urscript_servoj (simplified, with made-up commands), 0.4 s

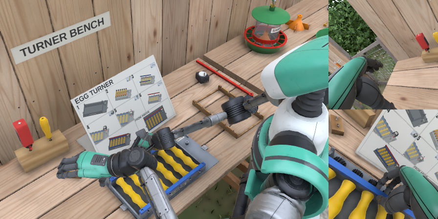R joints 39 9 -58 88 -3 -95 79, 498 -6 55, 3 -1 -100, 90 -44 3, 7, tips 15 36 123, 28 58 125, 2 58 124, -10 41 57, -22 40 53. L joints 102 78 -97 124 -144 61 -109, 534 302 323, 42 8 -90, -89 -15 -43, 96, tips 15 12 123, 21 -106 124, 4 -106 125, -13 -107 122, -28 -104 102. Torso joints 357. Base. Camera 127 743 1123, 26 -67 -70, -93 -37 1
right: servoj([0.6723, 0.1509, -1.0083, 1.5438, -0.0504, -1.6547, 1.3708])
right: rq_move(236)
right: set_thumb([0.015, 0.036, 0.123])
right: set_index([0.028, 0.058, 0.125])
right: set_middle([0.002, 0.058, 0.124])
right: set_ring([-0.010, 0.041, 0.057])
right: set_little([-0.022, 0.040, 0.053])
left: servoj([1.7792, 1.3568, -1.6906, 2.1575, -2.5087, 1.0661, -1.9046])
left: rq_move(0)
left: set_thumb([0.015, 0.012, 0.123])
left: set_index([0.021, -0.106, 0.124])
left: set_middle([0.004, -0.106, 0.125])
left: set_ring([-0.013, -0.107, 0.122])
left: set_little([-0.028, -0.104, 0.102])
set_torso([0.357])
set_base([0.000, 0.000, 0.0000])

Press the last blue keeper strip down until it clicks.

right: servoj([0.6588, 0.1444, -1.0196, 1.5027, -0.0540, -1.6177, 1.3795])
right: rq_move(255)
right: set_thumb([0.020, 0.073, 0.103])
right: set_index([0.021, 0.041, 0.117])
right: set_middle([0.005, 0.041, 0.115])
right: set_ring([-0.010, 0.043, 0.056])
right: set_little([-0.022, 0.042, 0.050])
left: servoj([1.7786, 1.3501, -1.6909, 2.1471, -2.5055, 1.0631, -1.9073])
set_torso([0.356])
set_base([0.000, 0.000, 0.0002])
